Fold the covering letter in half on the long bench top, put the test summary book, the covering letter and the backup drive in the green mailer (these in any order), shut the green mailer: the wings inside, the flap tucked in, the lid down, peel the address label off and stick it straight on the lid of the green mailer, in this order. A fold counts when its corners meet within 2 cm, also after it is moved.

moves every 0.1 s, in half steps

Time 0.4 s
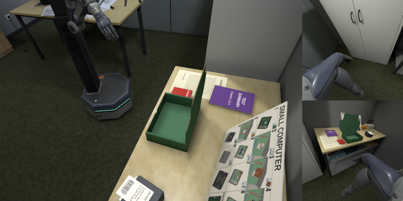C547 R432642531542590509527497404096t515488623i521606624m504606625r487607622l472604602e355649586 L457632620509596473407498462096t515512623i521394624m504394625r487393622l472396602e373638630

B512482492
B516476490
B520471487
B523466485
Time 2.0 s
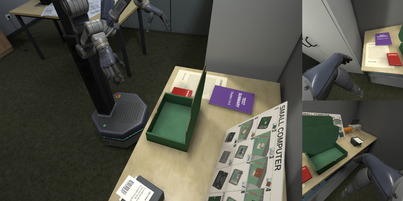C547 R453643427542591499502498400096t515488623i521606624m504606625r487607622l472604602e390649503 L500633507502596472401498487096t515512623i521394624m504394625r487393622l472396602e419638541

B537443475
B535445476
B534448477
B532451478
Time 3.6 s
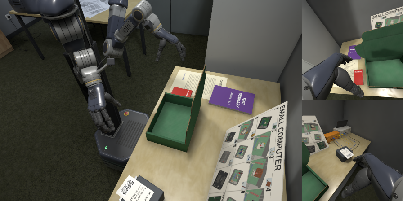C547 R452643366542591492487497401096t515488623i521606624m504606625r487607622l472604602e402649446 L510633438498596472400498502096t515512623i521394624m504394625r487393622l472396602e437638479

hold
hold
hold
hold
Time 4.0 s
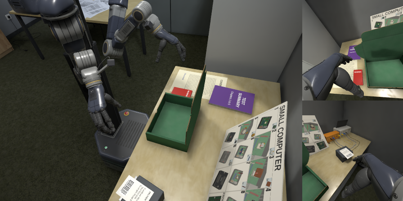C547 R452643365542591492487498401096t515488623i521606624m504606625r487607622l472604602e402649445 L510633437498596473400498502096t515512623i521394624m504394625r487393622l472396602e437638479

hold
Li499500500m500504500
Li498500500m500524497r500516501l500505502
Li496500500m501551480r500543492l502529507
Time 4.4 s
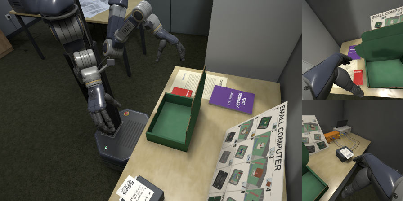C547 R452643365542591492487498401096t515488623i521606624m504606625r487607622l472604602e402649445 L510633437498596472400498502095t515512623i520394624m504409624r487402622l472399604e437638479

Li495500500m502555456r502562465l506558491
Lm502535456r503549448l507559464
Lm501513473r503523457l505534455
Lr501504479l501508466
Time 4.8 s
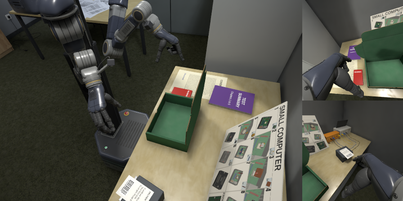C547 R452643365542591492487498401096t515488623i521606624m504606625r487607622l472604602e402649445 L510633437498596472400498502071t515512623i515396624m506456579r490460572l479462569e437638479

Lm500501495l500500488
Lr500500496l501500495
Ri499500500m500496500
Ri497500500m500476497r500484501l500495502
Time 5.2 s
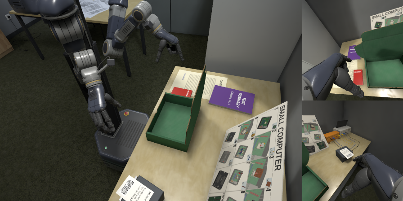C547 R452643365542591492487498401096t515488623i521606624m504606625r487607622l472604602e402649445 L510633437498596472400498502071t515512623i515396624m506456575r490460567l479461561e437638479

Ri496500500m501449480r500456492l502471507
Ri495500500m502445456r502438465l506442491 Ll500500499
Rm502465456r503451448l507441464
Rm501487472r503477457l505466455
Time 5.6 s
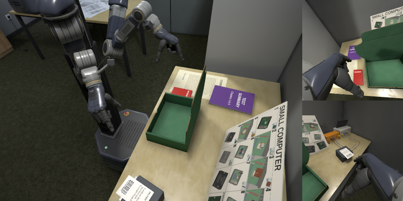C547 R452643365542591492487498401072t515488623i515605624m506545582r490540581l479540584e402649445 L510633437498596472400498502071t515512623i515396624m506456575r490460567l479461559e437638479

Rr501496479l501493467
Rm500499495l500501486
Rr500501496l501500495
Rl500499497
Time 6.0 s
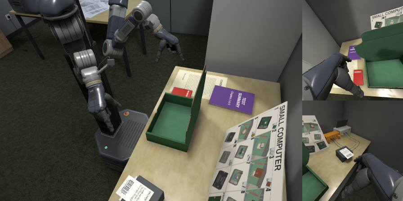C547 R452643365542591492487498401072t515488623i515605624m506544575r490540568l479539561e402649445 L510633437498596472400498502071t515512623i515396624m506456575r490460567l479461559e437638479

Rr500500498
Rr500500499l500500499
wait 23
L502500504
L509504505500504498500
L515510509502508496500e517512512
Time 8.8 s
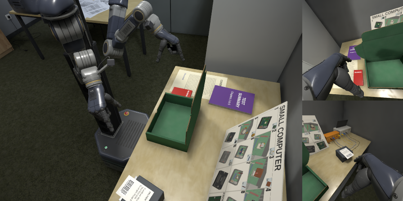C547 R452643365542591492487498401072t515488623i515605624m506544574r490540566l479539559e402649445 L511633437498596473400499503071t515512623i515396624m506456575r490460567l479461559e437638479

L521514512503512494500e526520519
L528518515503516494500e531522525
L534522521505518491500e534524533
L537528526505520491500e537528542
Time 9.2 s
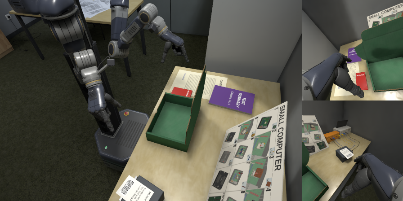C547 R452643365542591492487498401072t515488623i515605624m506544574r490540566l479539559e402649445 L518637440500597476401503514071t515512623i515396624m506456575r490460567l479461559e444643484

L540534534505524491500e537530550
L539538542507526491500e536530561
L535542551507528491500e531528569
L530548557505528493500e522526578
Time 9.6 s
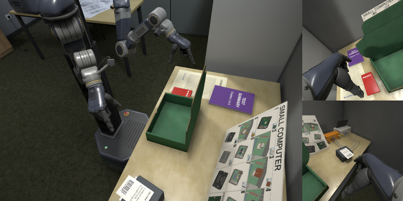C547 R452643365542591492487498401072t515488623i515605624m506544574r490540566l479539559e402649445 L526646448502598481406508533071t515512623i515396624m506456575r490460567l479461559e451649497

L523552566506528495500e515522583
L513554571504528498500e503516588
L504552576500526500500e489510590
L494550579498524500500
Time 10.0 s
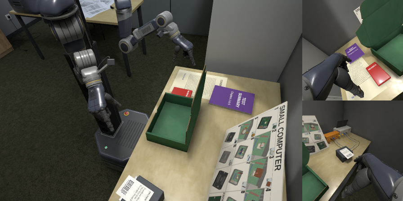C547 R452643365542591492487498401072t515488623i515605624m506544574r490540566l479539559e402649445 L530656461500599484414508550071t515512623i515396624m506456575r490460567l479461559e452653516

L482546580494522501500
L472540579490520501500e448490578
L464534576486514501500e436484565
L457528569482508502500e427478552
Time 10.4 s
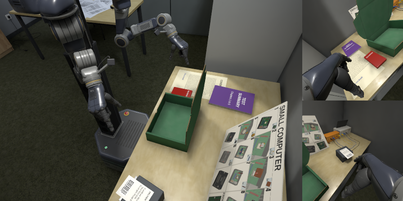C547 R452643365542591492487497401072t515488623i515605624m506544574r490540566l479539559e402649445 L525667481497597478423512563071t515512623i515396624m506456575r490460567l479461559e441651533

L454520563480504502500e424474540
L454510557478500500500e422468528
L455502551478496498500e421466518
L456498545478492498500e424464506
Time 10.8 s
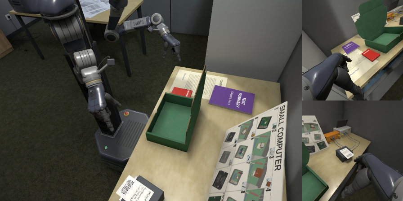C547 R452643365542591492487497401072t515488623i515605624m506544574r490540566l479539559e402649445 L516670492496594465424520561071t515512623i515396624m506456575r490460567l479461559e424644539

L462494538479488496500e429464497
L465490534479486496500e437464490
L471490529481486496500e444466488
L476490525486486497500e454470485
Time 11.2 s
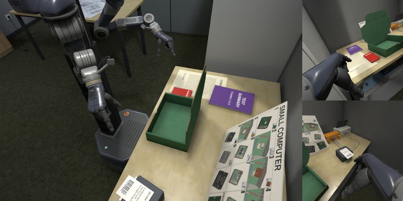C547 R452643365542591492487497401072t515488623i515605624m506544574r490540566l479539559e402649445 L508667500504586450419532548071t515512623i515396624m506456575r490460567l479461559e410636538

L480490520488486497500
L486490516490488497500
L489494511494492499500
L495496507496494498500
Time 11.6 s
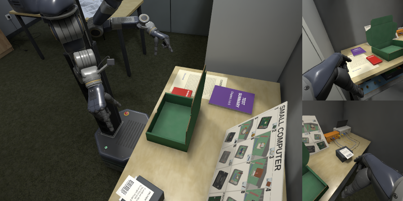C547 R452643365542591492487497401072t515488623i515605624m506544574r490540566l479539559e402649446 L505665503511582444415537539071t515512623i515396624m506456575r490460567l479461559e403632535

L498498504
L498500502500500500500
hold
L500500500
hold
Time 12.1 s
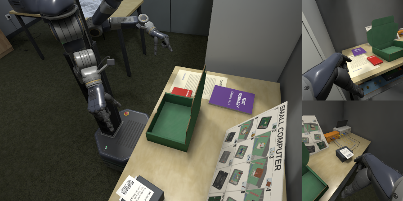C547 R452643365542591492487497401072t515488623i515605624m506544574r490540566l479539559e402649446 L505665504512582444415538537071t515512623i515396624m506456575r490460567l479461559e402631534

hold
hold
R513500505498492500500t500501500i500499500
R527500509496482500500
R540498514496474500500
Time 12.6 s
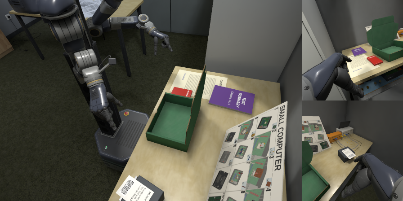C547 R455643366542591494493496400070t515489623i515604624m506544574r490540566l479539559e402649445 L505665504511582444415538537071t515512623i515396624m506456575r490460567l479461559e403631534

R550498517494468503500
R554498521492464503500
R555498525492462501500
R555496527490462501500
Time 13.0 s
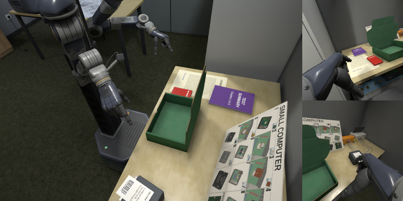C547 R465642370541591499516492402070t515489623i515604624m506544574r490540566l479539559e402650442 L505665504511582444415538537071t515512623i515396624m506456575r490460567l479461559e403631534

R553496529490462501500
R551496531490464501500
R550496533488464501500
R550496535488464503500
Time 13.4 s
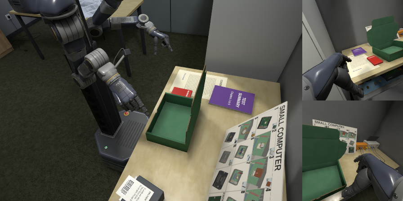C547 R478642378539592504546484413070t515489623i515604624m506544574r490540566l479539559e402651438 L505665504511582444415538537071t515512623i515396624m506456575r490460567l479461559e403631534

R548496537488464503500
R546496537486464501500
R542498540486464501500
R542496542486464501500
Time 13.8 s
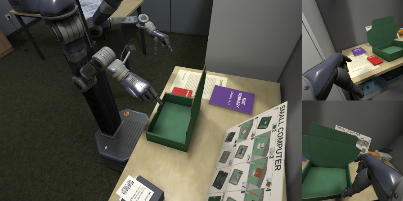C547 R488641386536593504568477430070t515489623i515604624m506544574r490540566l479539559e404652433 L505665504511582444415538537071t515512623i515396624m506456575r490460567l479461559e403631534

R541498542486464501500
R539498542484466502500
R539500544484466502500
R537500546484466500500
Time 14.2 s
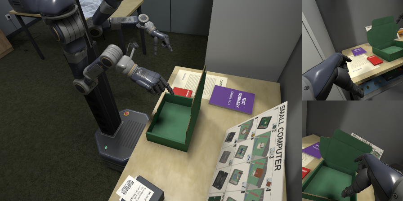C547 R497641395533594503584472453070t515489623i515604624m506544574r490540566l479539559e406652429 L505665504511582444415538537071t515512623i515396624m506456575r490460567l479461559e403631534

R535500547484466500500
R533504547484466502500
R531504547484466500500
R529506547482466500500
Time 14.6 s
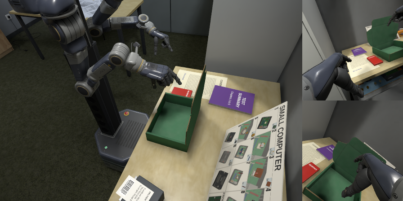C547 R505642405532595499593468480070t515489623i515604624m506544574r490540566l479539559e408653426 L505665504511582444415538537071t515512623i515396624m506456575r490460567l479461559e403631534

R529506547482466500500
R527508547482466500500
R525510548482466500500
R523512546482468500500
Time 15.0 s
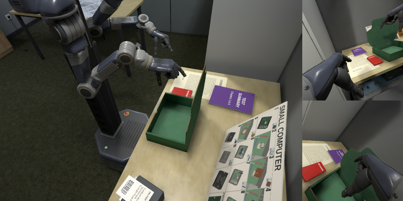C547 R511644415533594494594468509070t515489623i515604624m506544574r490540566l479539559e412653423 L505665504511582444415538537071t515512623i515396624m506456575r490460567l479461559e403631534

R523512546482468500500
R521514546480466498500
R519516544482466498500
R516518543482468500500
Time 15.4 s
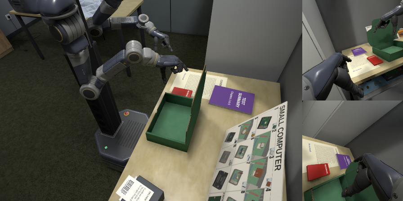C547 R516647425535593489588471537070t515489623i515604624m506544574r490540566l479539559e415653420 L505665504511582444415538537071t515512623i515396624m506456575r490460567l479461559e403631534

R516520543480468500500
R516522541480466498500
R514524539482468498500
R512526537482468498500
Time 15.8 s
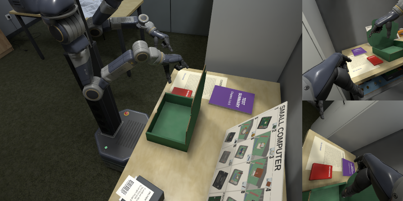C547 R520652434539591484576478561070t515489623i515604624m506544574r490540566l479539559e419653418 L505665504511582444415538537071t515512623i515396624m506456575r490460567l479461559e403631534

R510528535480468498500
R507532533480468500500
R507534529480468500500
R507538527480468498500
